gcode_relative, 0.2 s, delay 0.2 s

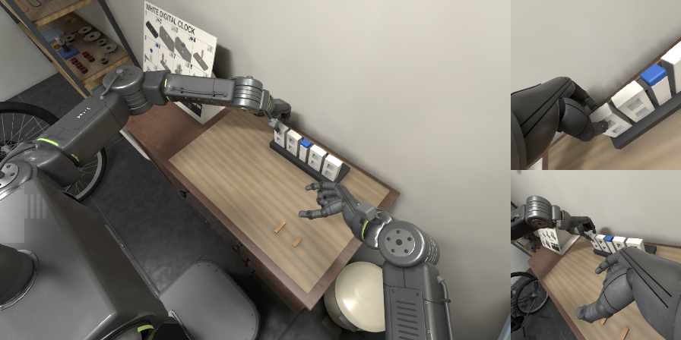R 452 -154 199, -50 76 -42, 87 44 -25, 41, tips 12 3 105, 12 76 106, 5 37 62, -8 34 55, -18 33 50. L 627 74 112, -1 -3 -100, -100 2 1, 6, tips 13 -26 104, 13 -52 105, 6 -38 53, -8 -36 47, -19 -35 42. Base. Camera 243 -268 696, 32 42 -85, 70 -71 -9

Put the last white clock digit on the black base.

T1 G91 G1 X0.3 Y-0.1 Z-0.2
T2 G91 G1 X0.6 Y-0.6 Z4.5 A0.0 B0.0 C0.0 S8.6
T2 M100 (thumb) -0.4 4.3 1.0
T2 M100 (index) 0.6 -5.6 1.4
